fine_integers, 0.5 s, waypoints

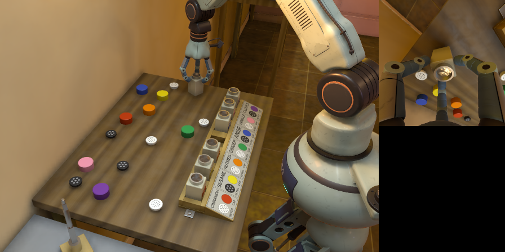R 353 -393 917, 0 0 -100, 3 100 0, 49, tips 0 -32 146, 28 16 146, -28 16 146. Base. Camera 351 750 1570, 1 -79 -61, -100 -5 4
35339,-39285,91654,-475,-31402,-16,4862,0,-3231,14610,2811,1632,14633,-2771,1626,14627,0,0,0

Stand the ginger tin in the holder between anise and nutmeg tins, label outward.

35343,-39297,91680,-477,-31408,-5,2884,0,-1460,14036,538,255,13635,-506,306,13650,-18,-5,0
